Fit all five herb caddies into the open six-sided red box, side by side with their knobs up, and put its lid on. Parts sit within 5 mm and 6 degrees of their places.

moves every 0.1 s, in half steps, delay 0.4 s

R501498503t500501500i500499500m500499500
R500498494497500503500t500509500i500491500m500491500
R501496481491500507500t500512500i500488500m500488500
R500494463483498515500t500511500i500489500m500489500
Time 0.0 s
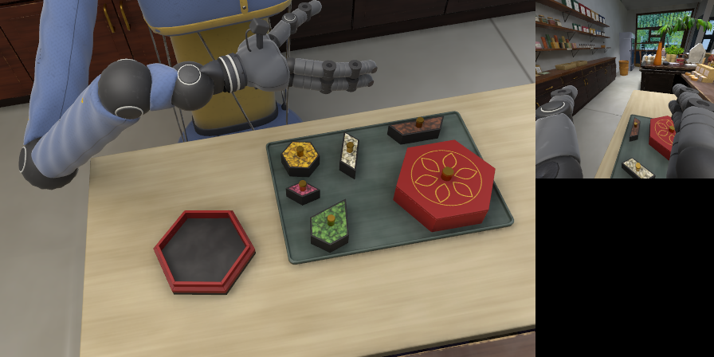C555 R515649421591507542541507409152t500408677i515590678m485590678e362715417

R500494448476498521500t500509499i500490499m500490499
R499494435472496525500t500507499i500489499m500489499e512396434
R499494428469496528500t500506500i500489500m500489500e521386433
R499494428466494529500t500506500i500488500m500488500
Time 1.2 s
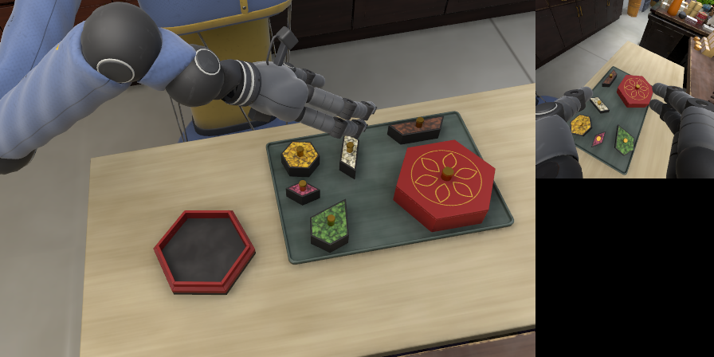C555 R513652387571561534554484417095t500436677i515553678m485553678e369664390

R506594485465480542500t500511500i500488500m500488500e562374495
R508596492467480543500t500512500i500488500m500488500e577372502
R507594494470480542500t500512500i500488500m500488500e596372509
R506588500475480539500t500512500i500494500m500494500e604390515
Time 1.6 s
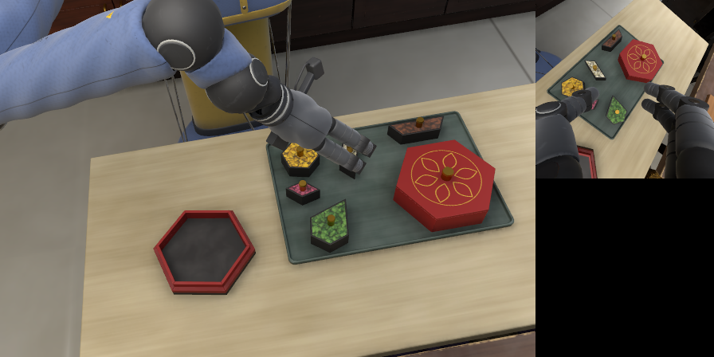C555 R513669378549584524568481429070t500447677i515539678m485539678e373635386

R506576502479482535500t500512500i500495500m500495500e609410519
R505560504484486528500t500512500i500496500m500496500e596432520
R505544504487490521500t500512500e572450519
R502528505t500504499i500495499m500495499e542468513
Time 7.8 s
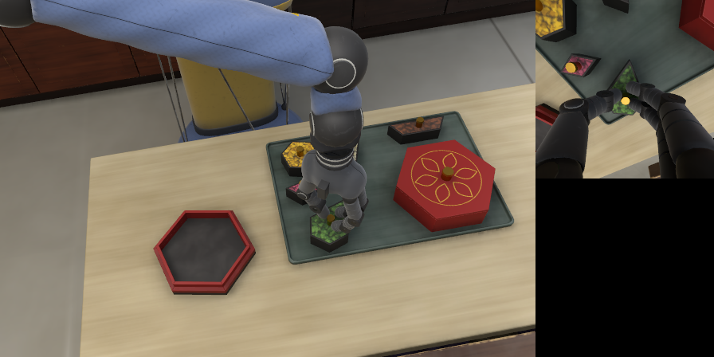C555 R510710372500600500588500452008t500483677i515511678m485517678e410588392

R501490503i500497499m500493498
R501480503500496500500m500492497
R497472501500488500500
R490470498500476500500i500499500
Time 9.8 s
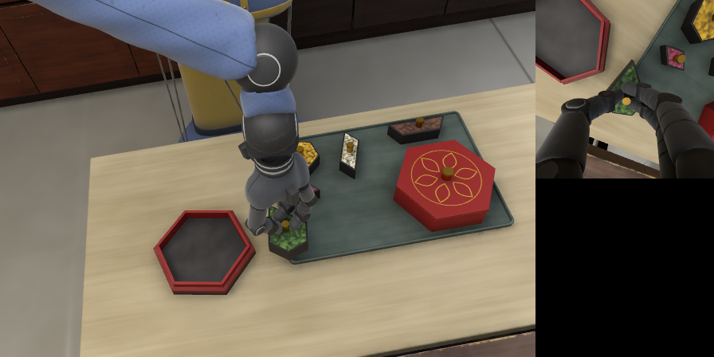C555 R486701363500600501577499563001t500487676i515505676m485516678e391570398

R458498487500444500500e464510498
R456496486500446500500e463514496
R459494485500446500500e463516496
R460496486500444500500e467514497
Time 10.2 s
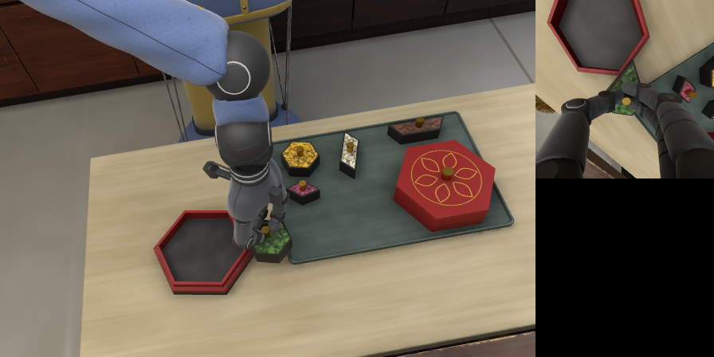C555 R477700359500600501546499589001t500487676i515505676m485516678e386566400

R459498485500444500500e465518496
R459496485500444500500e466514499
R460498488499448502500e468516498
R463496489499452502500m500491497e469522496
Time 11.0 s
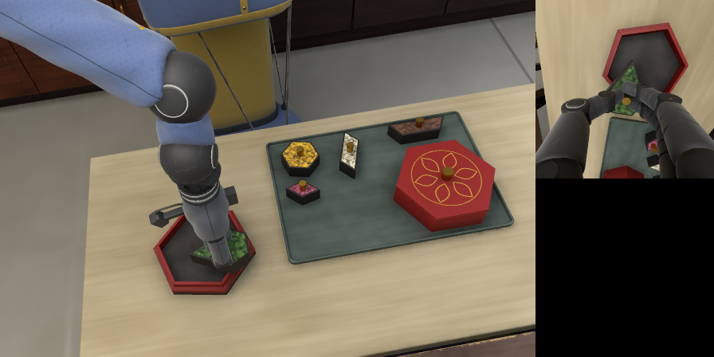C555 R458700353500600501467499594001t500487676i515505676m485516678e370571400

R499508502499498502500
R501506503
R503500503
hold
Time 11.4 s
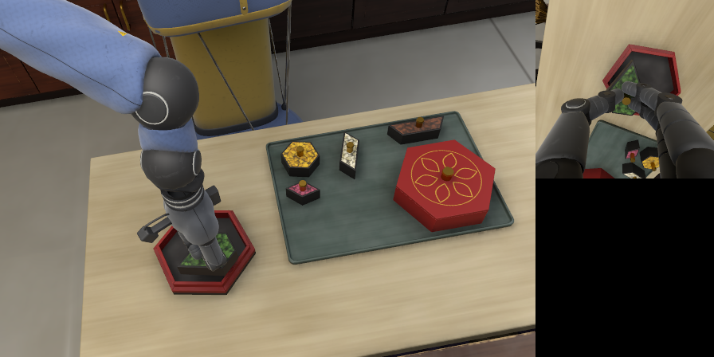C555 R453701351500600502446498584001t500487676i515505676m485516678e366572400

hold
hold
hold
hold
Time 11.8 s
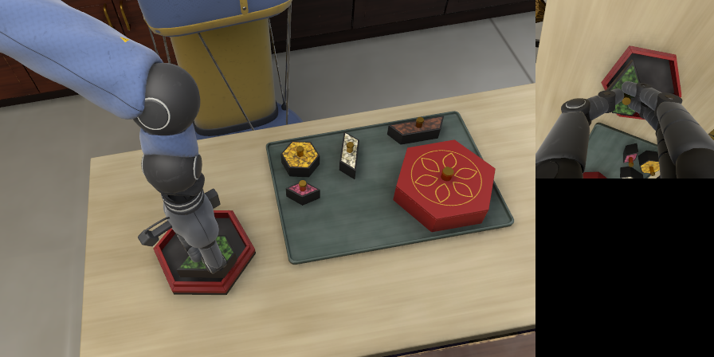C555 R453703351499600501445498583001t500487676i515505676m485516678e366573399

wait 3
R499496502
R497496503498498499500
R493496501
R492496503499498502500
R494500504499498502500
R498504504499498502500t500504499m500490497
R499508502
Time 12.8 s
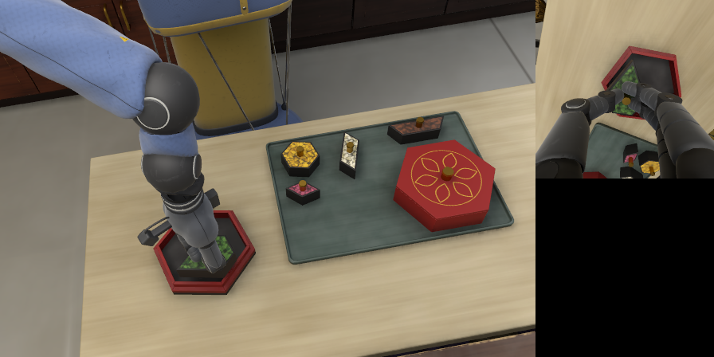C555 R453702351499600501445499583001t500487676i515505676m485516678e366572400

R502508501e499520491
R502508501e492530488
R500506500e492532488
R501504498e496526490
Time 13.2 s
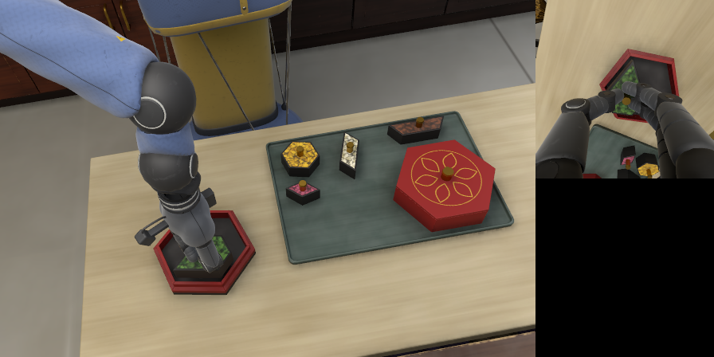C555 R451703351498600500443499582001t500487676i515505676m485516678e365572400

R503504499
R503504499
R503504499
R501504498
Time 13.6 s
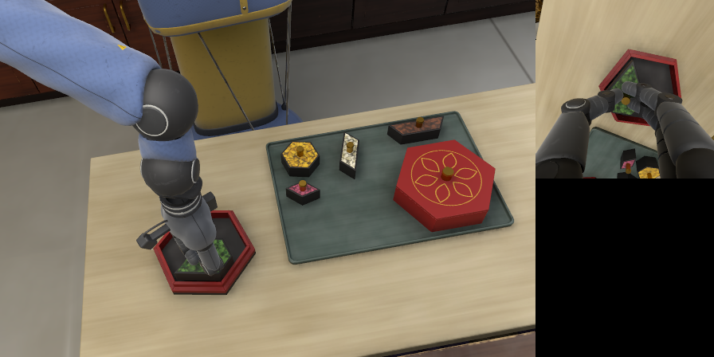C555 R451705350498600501443498582001t500486677i515505676m485515678e364577398

R500504500
R501504503
R501504503
R501506503
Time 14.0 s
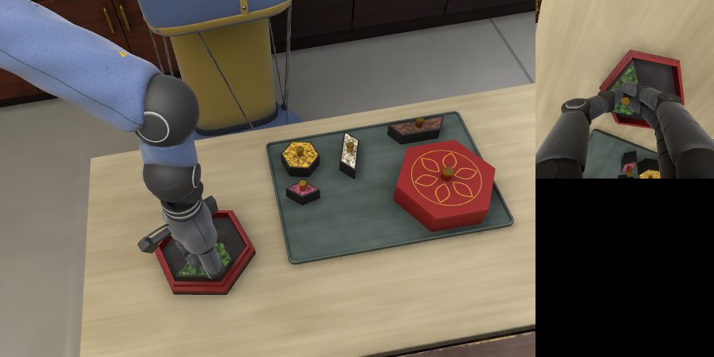C555 R451707350498600501443498582001t500486677i515505676m485515678e364579397

R501506503
R501506503
R501496503
hold
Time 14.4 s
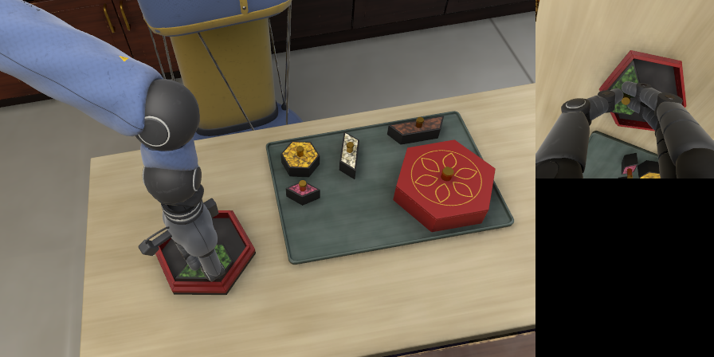C555 R451708349498600501443498582001t500486677i515505676m485515678e364580397

hold
hold
hold
hold
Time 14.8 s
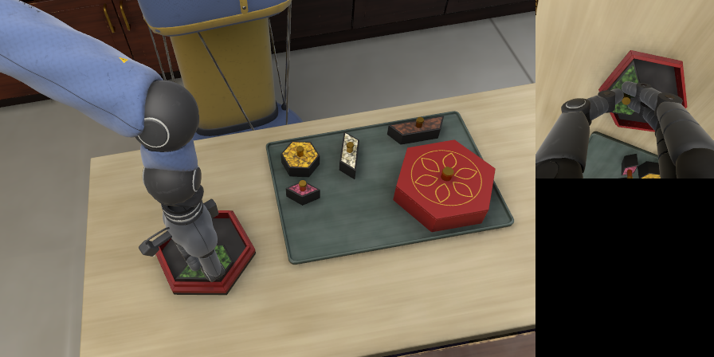C555 R451709349498600500443499582001t500486676i515505676m485515678e364580397

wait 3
Rt500503499m500495498
Rt500501500m500499500
Rt500498500i500502500m500502500
Rt500497500i500503500m500503500
Rt500496500i500505500m500504500
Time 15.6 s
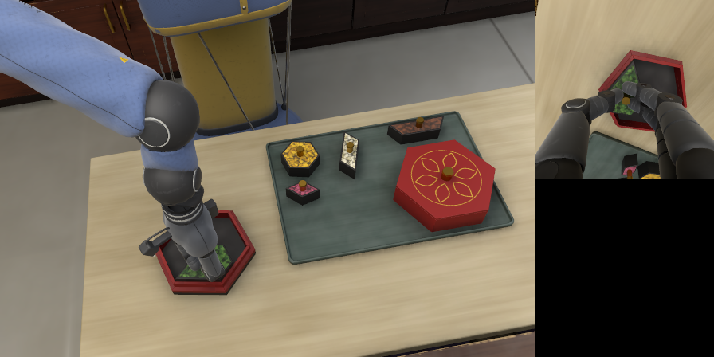C555 R451709349498600500443499582001t500486677i515505676m485516678e364580397

Rt500492500i500512501m500507500
Ri500512502m500504500
Rt500494500i500510502m500500499
Rt500496500
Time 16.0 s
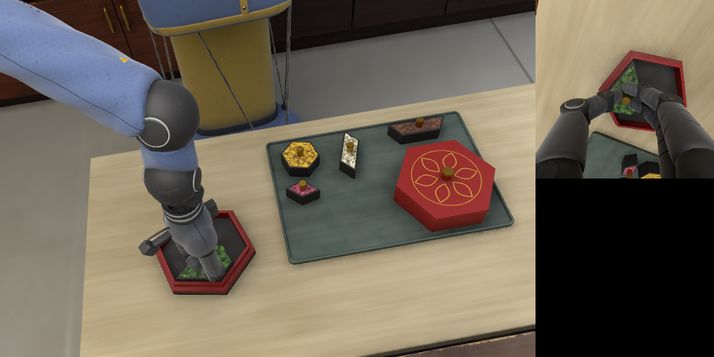C555 R451709349498600500443498582005t500484677i515506676m485518679e364580397

Rt500499500i500503501
R501490503t500501500i500502500
R501476503
R508466508
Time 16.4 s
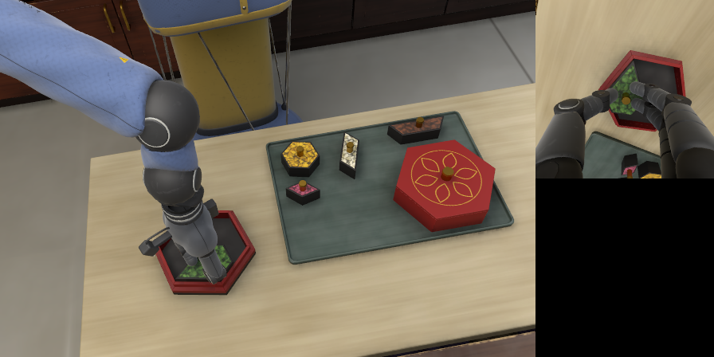C555 R451709349498600500443498582021t500477677i515518678m485522678e364580397

R519464517t500501500
R538472533500502500500
R559484552500506500500
R572494566500506500500e540500493
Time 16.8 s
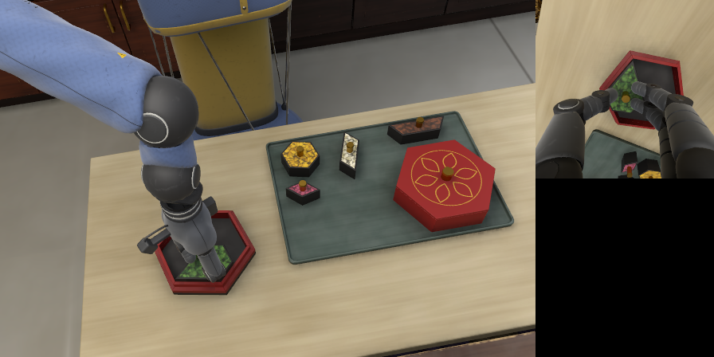C555 R451706350498600500443498582021t500477677i515520678m485521678e364579397

R579498571500506500500e547500491
R576496572500506500500e549502492
R576498572501506498500e549504492
R576498572501506498500
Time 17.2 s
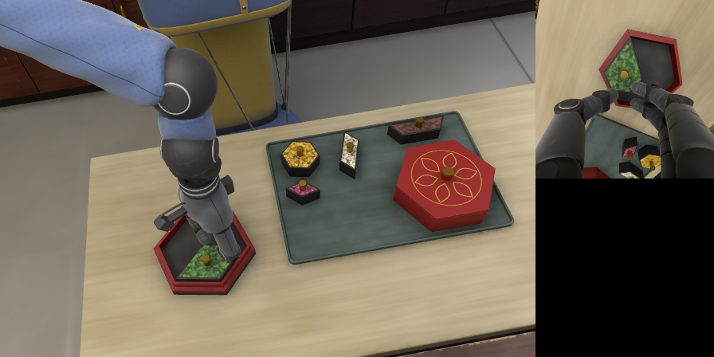C555 R460702358498600500446499584020t500478677i515520678m485521678e367576397

R577498571501504498500
R574498567501504498500
R566498560501504498500
R554498553500504500500
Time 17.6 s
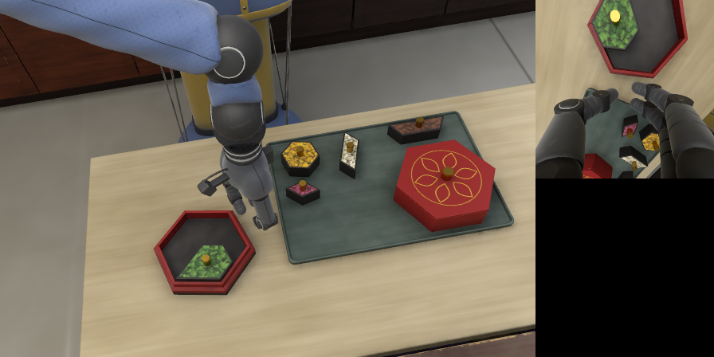C555 R476702372499600500449499586020t500478677i515520678m485521678e378575396

R543498542500504500500
R530502527e522504498
R514508512e510506497
R502508505
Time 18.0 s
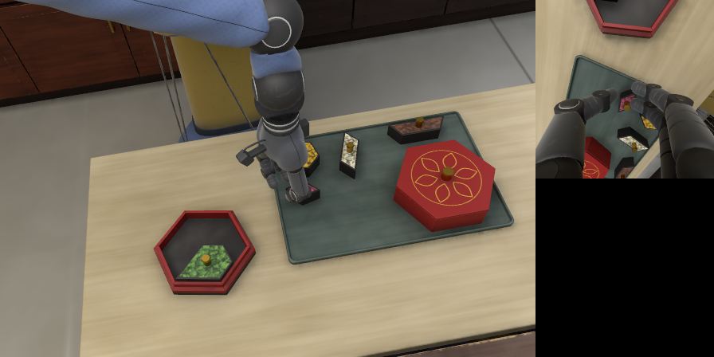C555 R491702385499600500452500588020t500478677i515520678m485521678e389576395

R499506502
hold
hold
hold
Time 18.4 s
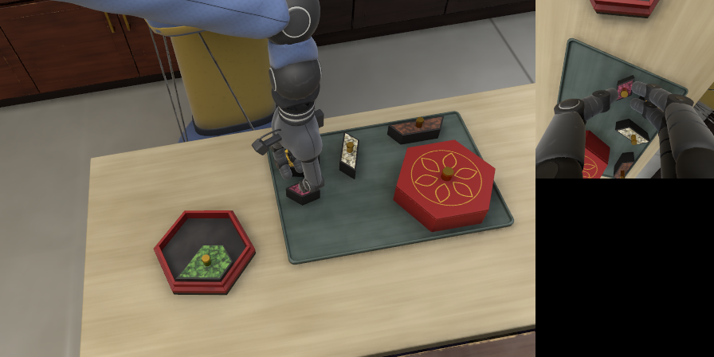C555 R496703390499600500453500588020t500478677i515520678m485521678e396577395

R504498502
R504500500499500497500
R503504499
R502506501
R501508503
R501510503
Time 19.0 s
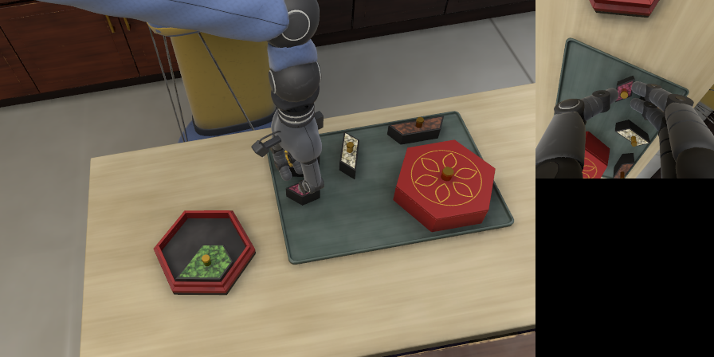C555 R496704390499600500453500588020t500478677i515520678m485521678e396577395

R501510503
R501510503
R501508503
R501508503
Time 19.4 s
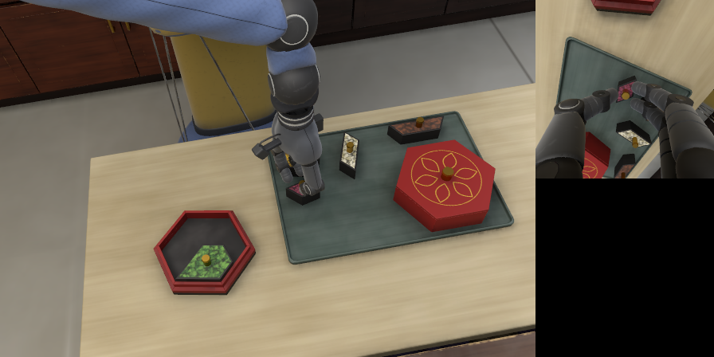C555 R496705389501600500453501588020t500478677i515520678m485521678e395579394

R501508503
R501508503
R502506501
R502504501
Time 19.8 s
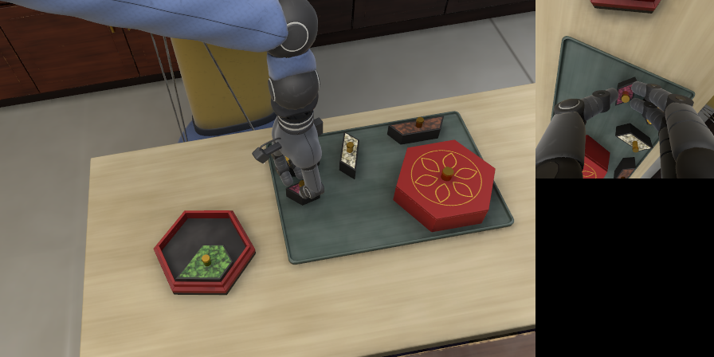C555 R496708389501600500453500588020t500478677i515520678m485521678e396581393

R501504503
R501498503
hold
hold
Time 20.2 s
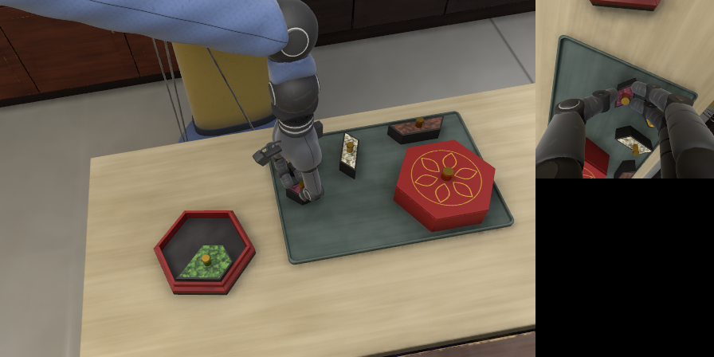C555 R496710389501600500453501588020t500478677i515520678m485521678e396582393

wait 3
R501496503
Ri500501501
hold
hold
Rt500505500i500494500m500496500
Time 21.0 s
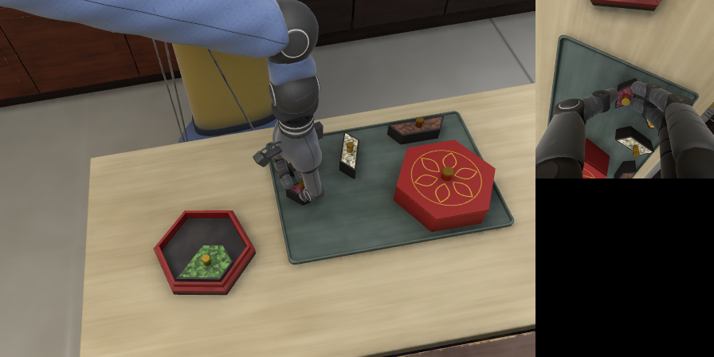C555 R496710389501600500453501588020t500478677i515520678m485520678e396582393

R503498503
Rt500505500i500494499m500496500
Rt500505500i500494499m500496500
R502498501t500505500i500494500m500496500
Rt500502500m500501500
Rt500499500i500495500m500501500
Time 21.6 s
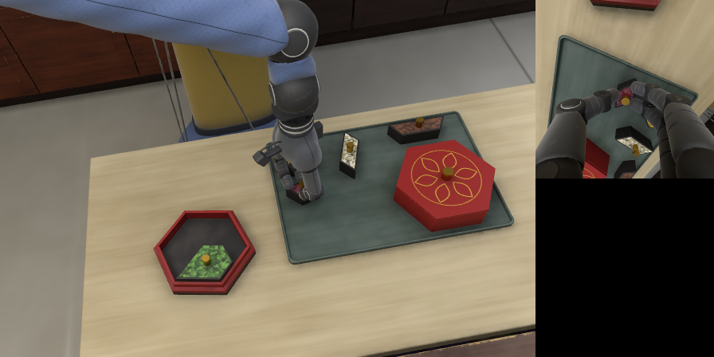C555 R496710389501600500453501588014t500481677i515518679m485518678e396582393

Rt500502499i500499499m500498499
Rt500505499i500498499m500495499
Rt500508497i500497498m500493498
Rt500508497i500496498m500492498
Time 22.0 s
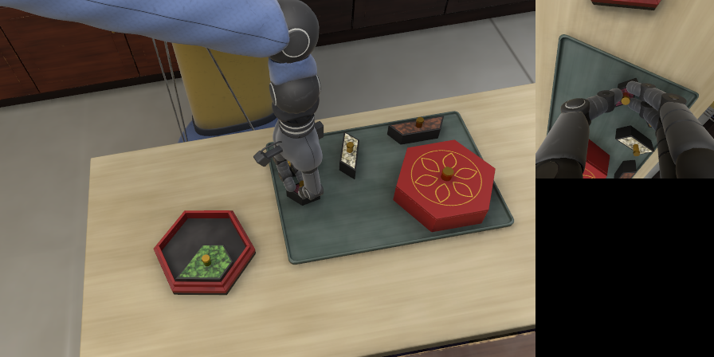C555 R496710389501600500453501588006t500485677i515511678m485517679e396582393

Rm500492497
R501490503t500507497m500491497
R501478503500496500500
R500468500500486500500
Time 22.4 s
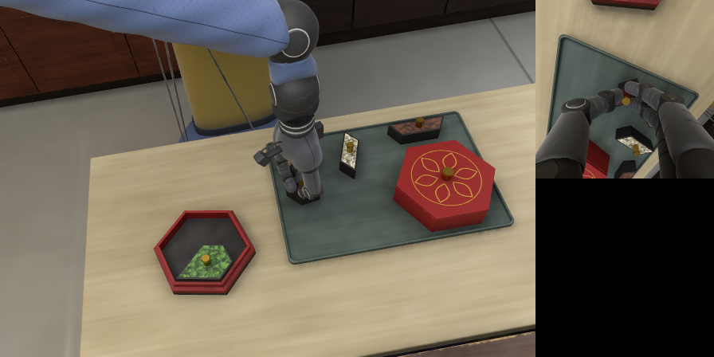C555 R496710389501600500453501588004t500487677i515509677m485517678e396582393

R497464497500474500500
R489464491500460500500
R480464481500450500500
R471468471502444501500e479466515
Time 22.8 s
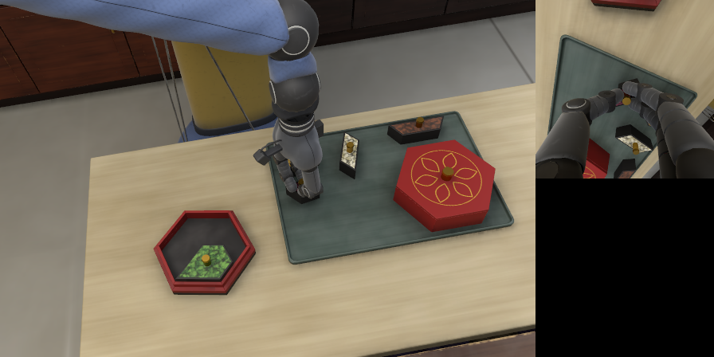C555 R496708389501600500452501588002t500487676i515506676m485517678e396581393

R466474467502444501500
R464482466499442502500
R463488463499442502500
R463492463500444500500
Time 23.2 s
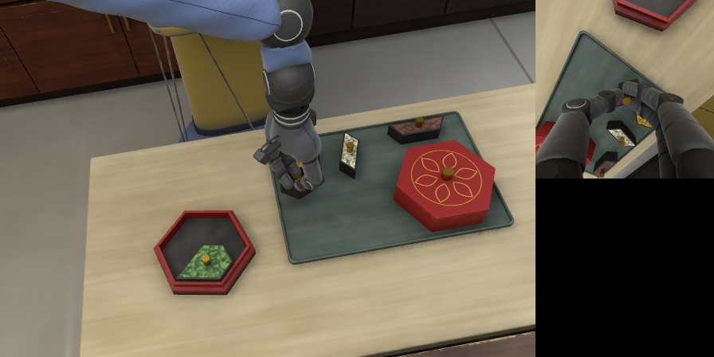C555 R494701387501600500431501572001t500487676i515506676m485517678e393575396

R463494463500444500500e479482509
R461496464499442502500
R462496465499442502500
R462498465500442500500
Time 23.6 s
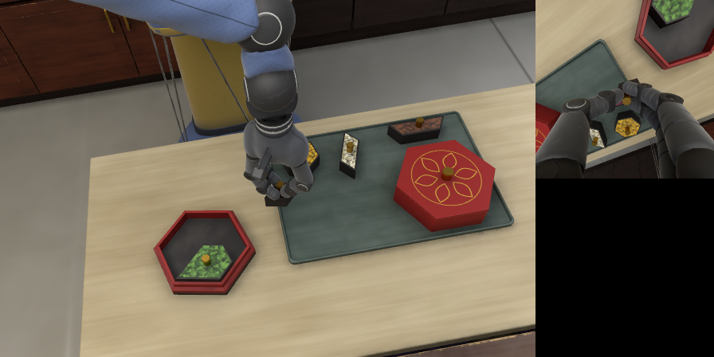C555 R486698379499600501407499537001t500487676i515506676m485517678e388569399

R463498463500442500500
R465496464497446501500
R468496467497450501500e480504501
R473496476500458500500e475520492
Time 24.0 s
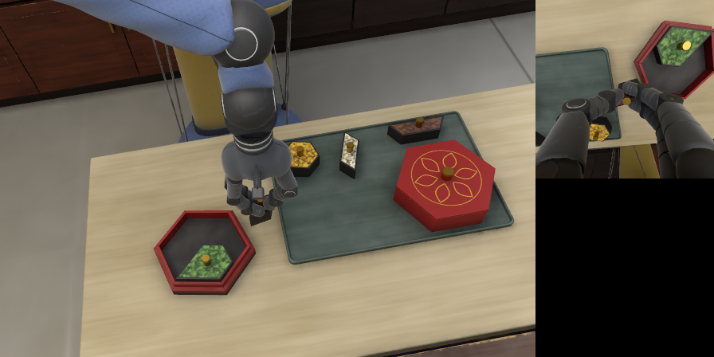C555 R478697371498600501400498496001t500487676i515506676m485517678e384565401

R478498480500468500500
R486500486499478502500
R495508496
R501508503
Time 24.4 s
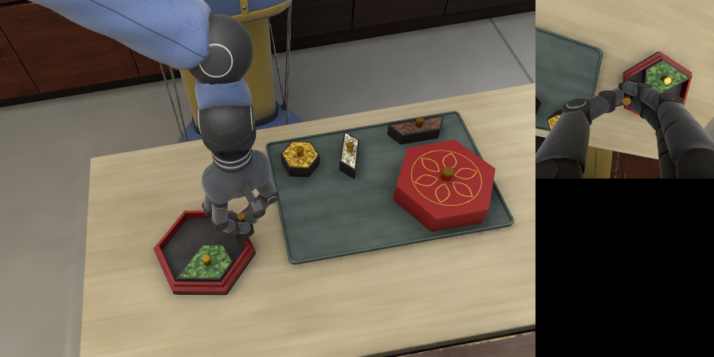C555 R470697363498600500410498457001t500487676i515506676m485517678e380563402

R501506503
R501500503498500499500
hold
hold
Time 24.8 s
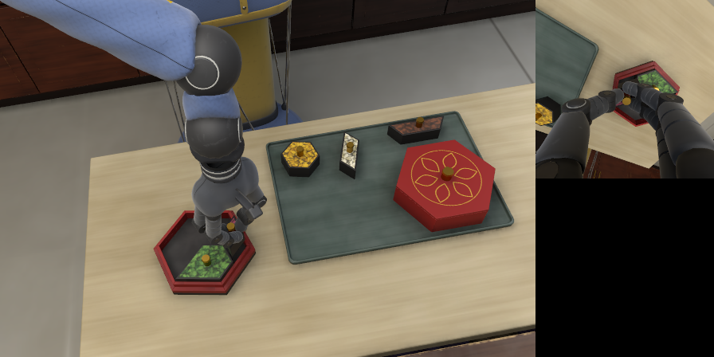C555 R466698360498600500418498443001t500487676i515506676m485517678e378564401

hold
hold
hold
hold
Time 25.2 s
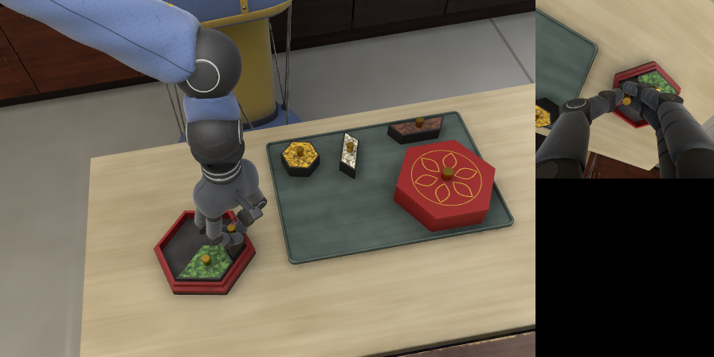C555 R466699360498600499418498443001t500487676i515506676m485517678e378565401

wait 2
R503498503
R506498507500498500500
R508498508
R504502506
R503504503
R501506503
R501506503
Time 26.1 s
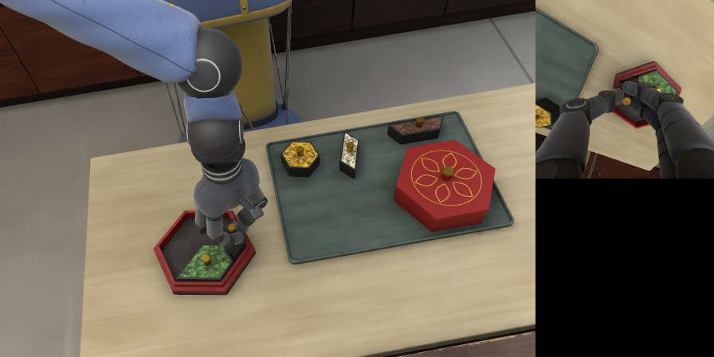C555 R467699360498600499418498442001t500487676i515506676m485517678e378565401

R501506503
R500504500
R498502499
R496500500
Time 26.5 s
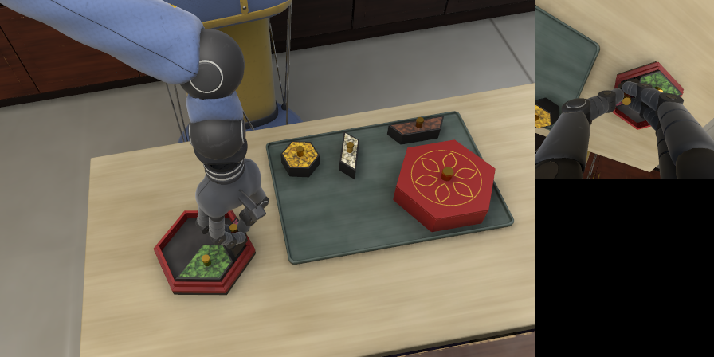C555 R467701361498600499419498442001t500487676i515506676m485517678e379566401

R494500500
R494500500
R498502499e494516493
R502504501e492528488
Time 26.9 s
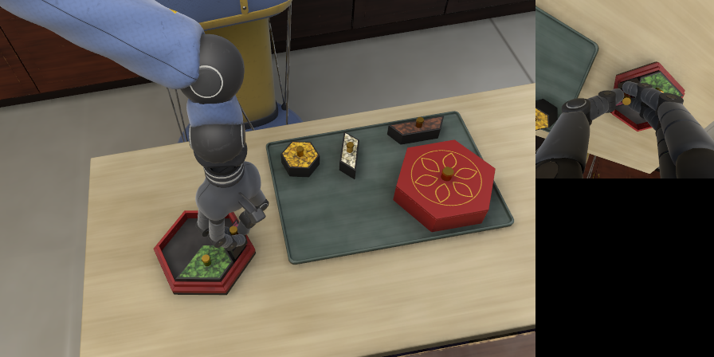C555 R467702360498600499419498442001t500487676i515506676m485517678e379567400

R501506503e491532485
R501504503e492528488
R501506503
R501506503
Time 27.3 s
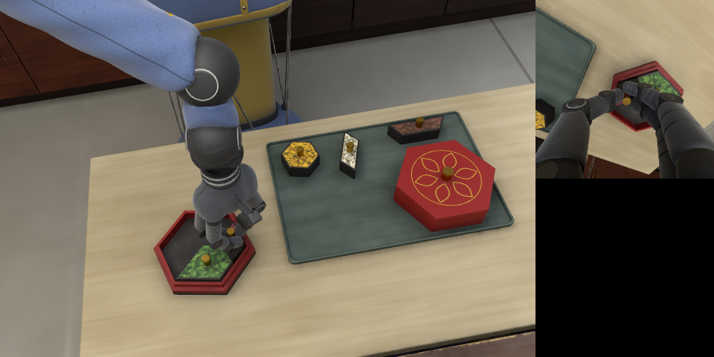C555 R466703360498600499419498442001t500487676i515506676m485517678e377568400

R504504502
R504504502
R504506502t500506498m500490497
R503506503
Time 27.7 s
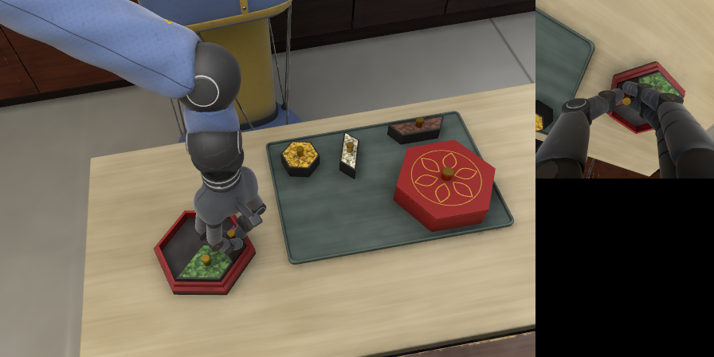C555 R466705360498600499419498442001t500487676i515506676m485516678e376572398

R503504503
R504504502
R504506502
R501506503
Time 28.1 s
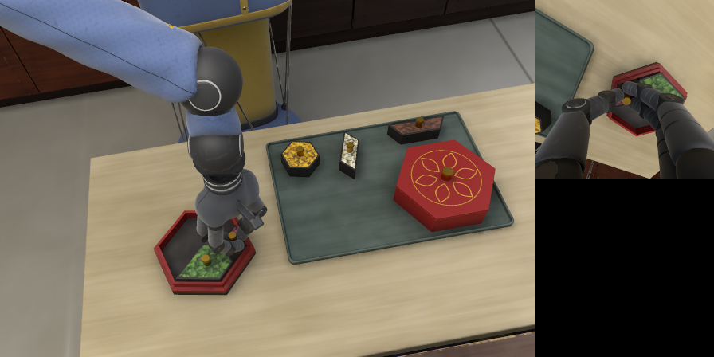C555 R466706360498600499419498442001t500487676i515506676m485516678e376573397

R501504503
R501504503
R501504503
R501496503
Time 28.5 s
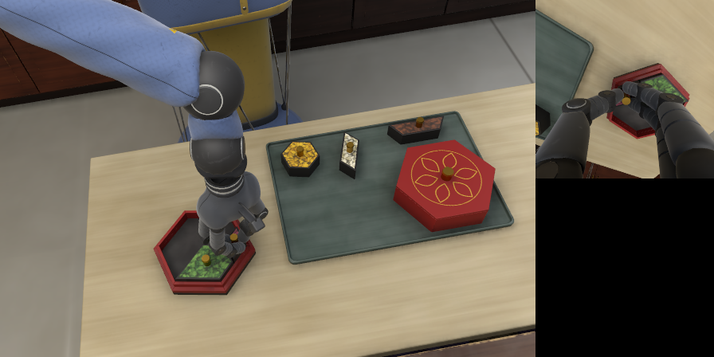C555 R466708360498600499419498442001t500487677i515506676m485516678e377574397

hold
hold
R501498503
hold
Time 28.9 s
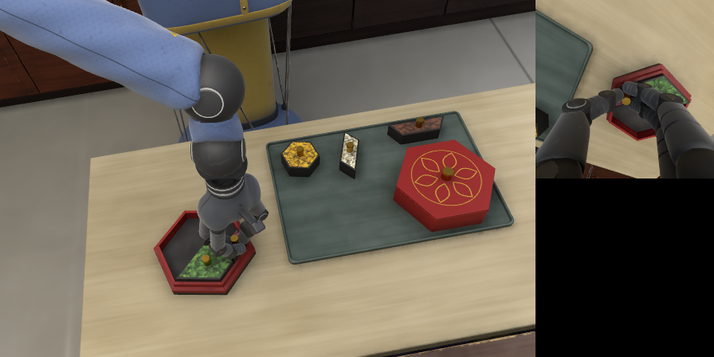C555 R466709360498600499419498442001t500487677i515506676m485516678e377575397

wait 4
Rt500503499m500496498
Rt500501500m500499500
Rt500498500i500502500m500502500
Rt500497500i500503500m500503500
Rt500496500i500505500m500504500
Rt500493500i500510501m500507500
Ri500511502m500507500
Ri500509502
Rm500502500
